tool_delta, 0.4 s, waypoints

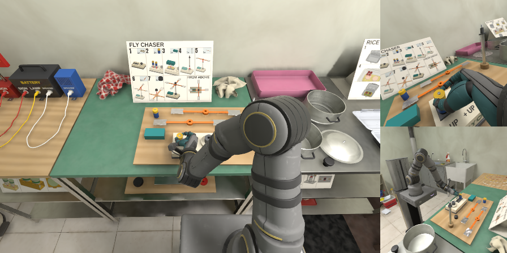R -37 593 439, -60 47 65, 74 0 68, 11, tips 13 23 104, 13 55 105, 5 38 53. Base. Head 1 50. Camera 697, 0 77 64, 100 0 0

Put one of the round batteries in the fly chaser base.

R493501502500495500489t501515495i502485496m500500500 E500500
